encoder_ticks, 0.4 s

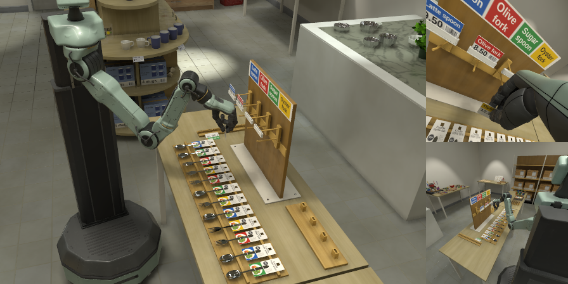R joints -42 41 113 14 -112 -11, 494 459 284, 9 9 -99, 45 88 12, 0, tips 19 47 148, 31 62 150, 8 63 149, -14 51 68. Torso joints 571. Base. Camera 1784 -286 1201, -74 39 -55, 46 89 2
1570,2518,3339,2205,777,1919,0,19,47,148,31,62,150,8,63,149,-14,51,68,571,0,0,2048

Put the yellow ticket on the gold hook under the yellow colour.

1636,2690,3095,2333,798,1853,0,21,64,142,28,52,146,7,55,145,-13,51,68,571,0,0,2048
